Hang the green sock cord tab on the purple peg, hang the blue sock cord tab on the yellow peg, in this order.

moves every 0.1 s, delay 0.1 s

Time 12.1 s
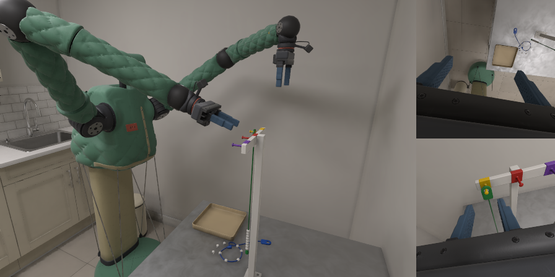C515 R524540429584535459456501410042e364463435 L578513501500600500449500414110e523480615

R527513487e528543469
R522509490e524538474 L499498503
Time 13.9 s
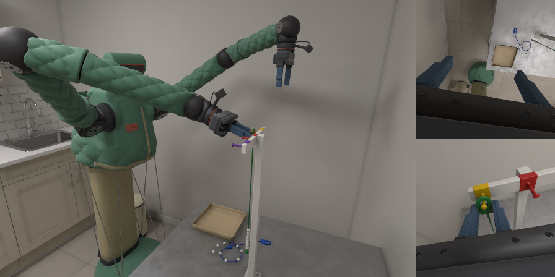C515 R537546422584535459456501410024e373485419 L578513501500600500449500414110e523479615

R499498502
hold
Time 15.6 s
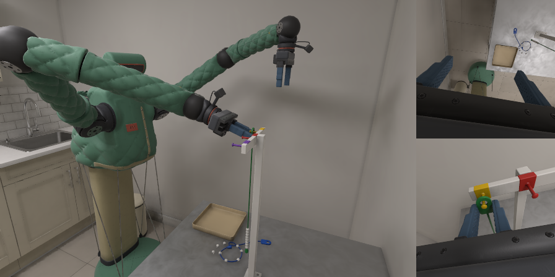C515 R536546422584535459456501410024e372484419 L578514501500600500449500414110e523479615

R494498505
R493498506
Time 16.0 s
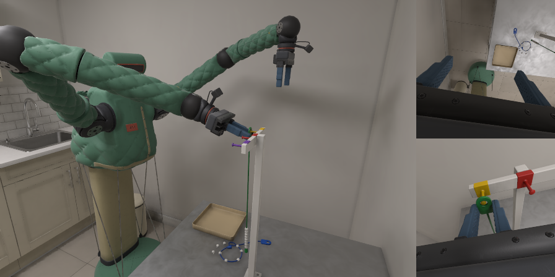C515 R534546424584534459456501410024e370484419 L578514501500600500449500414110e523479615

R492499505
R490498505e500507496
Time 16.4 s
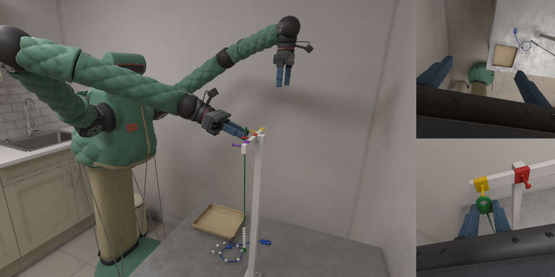C515 R530546425584535459456501410024e367485418 L578514501500600500449500414110e523479615

R487498489
R487498483
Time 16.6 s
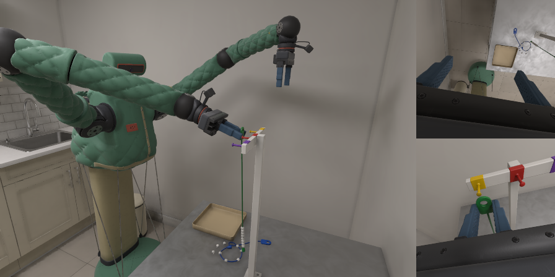C515 R528546424584534459456501410024e364486417 L578514501500600500449500414110e523480615

R487498478
R486498475e490511493
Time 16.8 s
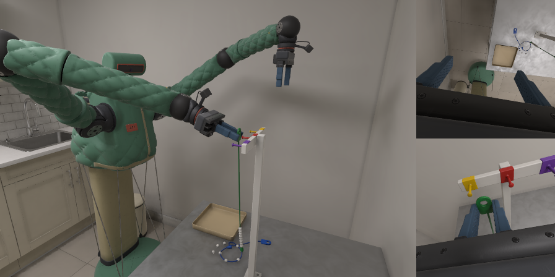C515 R525546420584534459456501410024e360486416 L578513501500600500449500414110e523480615

R486498475
R486498475
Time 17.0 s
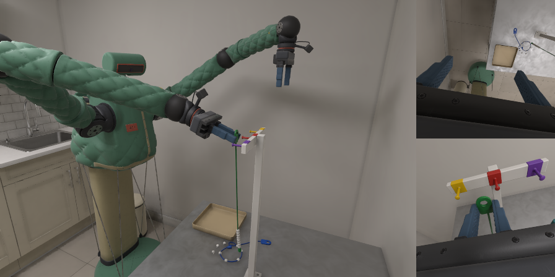C515 R522546414584535459456501410024e356488415 L578513501500600500449500414110e523480615

R486498475499500500500
R485498475e492510494
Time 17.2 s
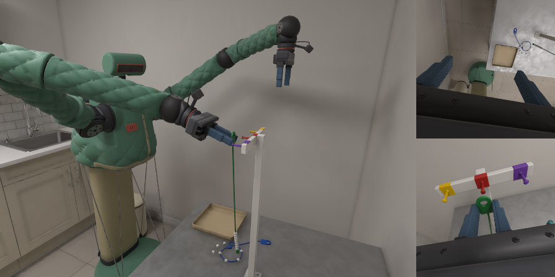C515 R520546408585535459456501410024e352490414 L578514501500600500449500414110e523480615

R486498477e493510495
R488498478e495508496
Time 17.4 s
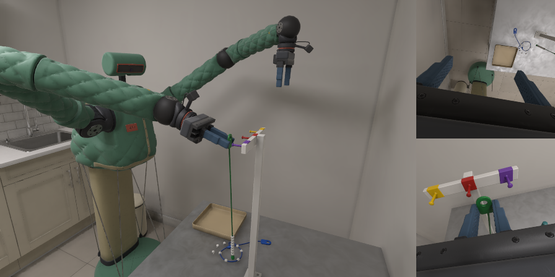C515 R517546402585534459456500410024e348492413 L578513501500600500449500414110e523479615

R490498483
R492498488
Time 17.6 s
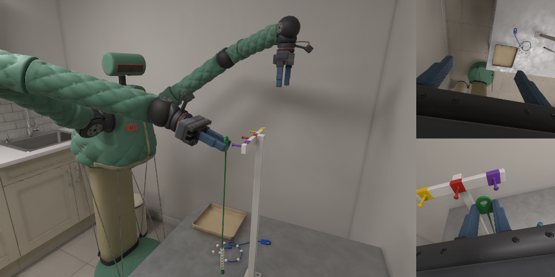C515 R514546397585534459456500410024e345493412 L578514501500600500449500414110e523480615

R495498494
R498497498
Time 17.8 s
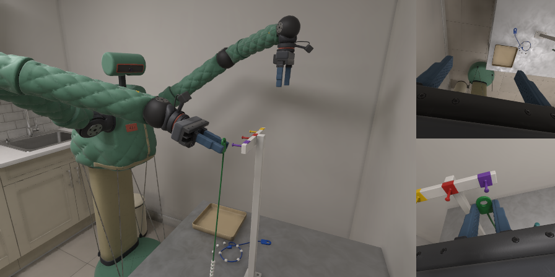C515 R512546394585534459456500410024e343494412 L578513501500600500449500414110e523480615

hold
hold
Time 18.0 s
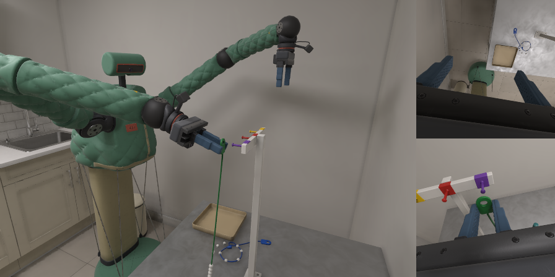C515 R512546393585534459456500410024e342494412 L578514501500600500449500414110e523480615

hold
hold
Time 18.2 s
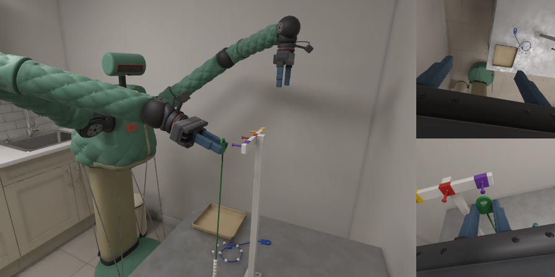C515 R512546393584534459456500410024e342494412 L578514501500600500449500414110e523480615

hold
hold
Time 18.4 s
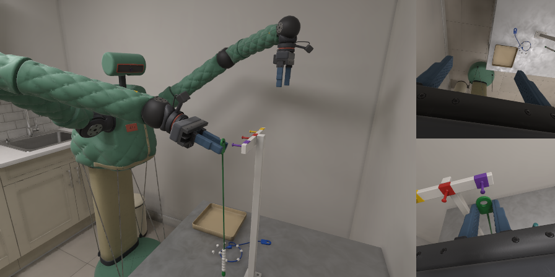C515 R512546393584534459456500410024e342494412 L578514501500600500449500414110e523480615

hold
hold
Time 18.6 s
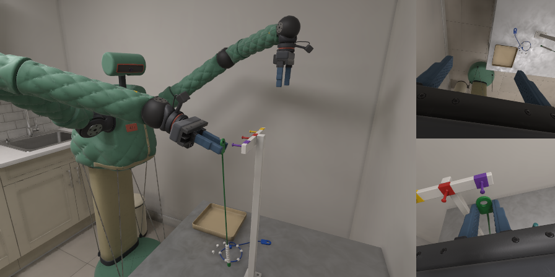C515 R512546393584534459456500410024e342494412 L578514501500600500449500414110e523480615

R501498502
R503498500
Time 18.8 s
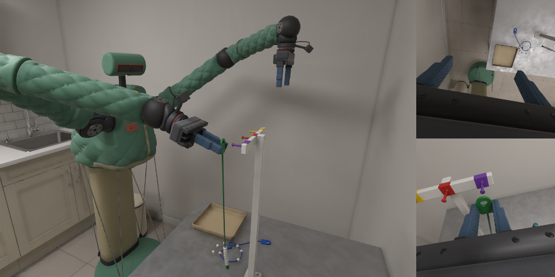C515 R512546393584534459456500410024e342494412 L578514501500600500449500414110e523480615

R507498498
R509498497
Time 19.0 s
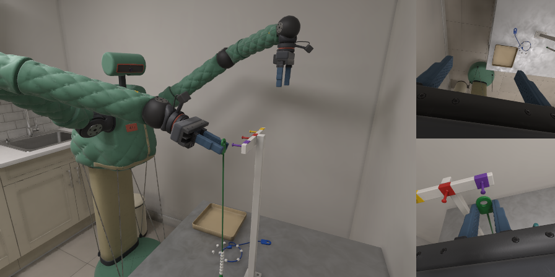C515 R513546392584534459456500410024e343494412 L578513501500600500449500414110e523480615

R510498497
R509498497
